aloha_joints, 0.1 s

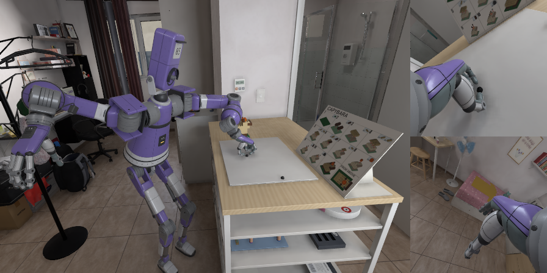R joints 87 142 -52 121 -88 68 -132, 209 -572 266, 0 0 -100, 54 -84 1, 96, tips 15 -12 123, 21 106 124, 4 106 125, -13 107 122. L joints 107 56 -99 127 45 -100 122, 452 248 12, 0 0 -100, -64 -77 0, 15, tips 17 -26 106, 17 -68 107, 7 -44 74, -10 -40 66. Torso joints 434. Base. Camera 894 -683 553, -57 73 -38, 80 60 -6
[1.862, 0.983, -1.721, 2.209, 0.785, -1.751, 2.123, 0.15, 0.017, -0.026, 0.106, 0.017, -0.068, 0.107, 0.007, -0.044, 0.074, -0.010, -0.040, 0.066, 1.524, 2.486, -0.912, 2.104, -1.537, 1.187, -2.302, 1.00, 0.015, -0.012, 0.123, 0.021, 0.106, 0.124, 0.004, 0.106, 0.125, -0.013, 0.107, 0.122, 0.434, 0.000, 0.000, 0.000]

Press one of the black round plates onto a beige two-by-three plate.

[1.852, 0.978, -1.724, 2.205, 0.775, -1.747, 2.128, 0.15, 0.017, -0.026, 0.106, 0.017, -0.067, 0.107, 0.007, -0.044, 0.075, -0.010, -0.040, 0.066, 1.524, 2.486, -0.912, 2.104, -1.537, 1.187, -2.302, 1.00, 0.015, -0.012, 0.123, 0.021, 0.106, 0.124, 0.004, 0.106, 0.125, -0.013, 0.107, 0.122, 0.434, 0.000, 0.000, 0.000]
